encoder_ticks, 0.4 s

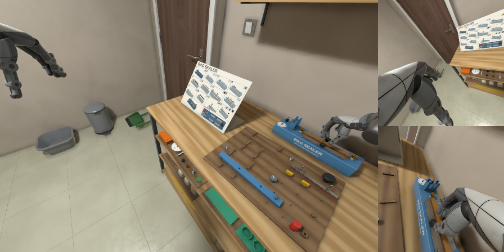R joints 38 93 -52 103 67 -40 39, 626 -571 114, 3 -1 -100, 100 -6 3, 22, tips 16 32 134, 26 70 135, 7 72 135, -11 43 71. L joints 43 113 -9 130 103 -75 48, 473 398 414, 0 0 -100, -100 0 0, 104, tips 9 10 133, 25 -112 135, 6 -113 135, -11 -113 131. Torso joints 661. Base. Camera 138 4 569, 76 5 -65, 6 -100 0
2483,3104,1453,3222,2815,1598,2487,22,16,32,134,26,70,135,7,72,135,-11,43,71,2539,3332,1947,3530,3216,1197,2593,104,9,10,133,25,-112,135,6,-113,135,-11,-113,131,661,0,0,2048

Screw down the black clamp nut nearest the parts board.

2519,3068,1501,3074,3266,1549,1805,25,15,30,134,26,71,135,7,71,135,-11,43,72,2539,3330,1948,3530,3215,1195,2594,104,9,10,133,25,-112,135,6,-113,135,-11,-113,131,661,0,0,2048
